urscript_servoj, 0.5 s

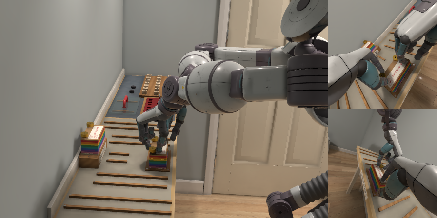R joints 118 38 -87 123 52 -46 43, 643 118 68, 13 25 -96, 55 78 28, 16, tips 22 32 153, 23 84 154, 9 54 93. L joints -15 121 44 120 84 -40 34, 693 229 75, -6 0 -100, -88 47 5, 9, tips 24 -37 154, 25 -78 154, 9 -56 79. Torso joints 283. Base. Camera 616 1489 681, 3 -94 -35, -100 -5 4
servoj([2.0596, 0.6607, -1.5159, 2.1500, 0.9145, -0.8115, 0.7510]) # right
rq_move(220) # right
set_thumb([0.022, 0.032, 0.153]) # right
set_index([0.023, 0.084, 0.154]) # right
set_middle([0.009, 0.054, 0.093]) # right
servoj([-0.2660, 2.1146, 0.7702, 2.0895, 1.4602, -0.7015, 0.6001]) # left
rq_move(235) # left
set_thumb([0.024, -0.037, 0.154]) # left
set_index([0.025, -0.078, 0.154]) # left
set_middle([0.009, -0.056, 0.079]) # left
set_torso([0.283])
set_base([0.000, 0.000, 0.0000])

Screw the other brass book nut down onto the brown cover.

servoj([2.0586, 0.6582, -1.5191, 2.1458, 0.9155, -0.8132, 0.7493]) # right
rq_move(218) # right
set_index([0.022, 0.085, 0.155]) # right
servoj([-0.2573, 2.1266, 0.7603, 2.1123, 1.3550, -0.7374, 0.8030]) # left
rq_move(222) # left
set_thumb([0.023, -0.033, 0.153]) # left
set_index([0.024, -0.083, 0.154]) # left
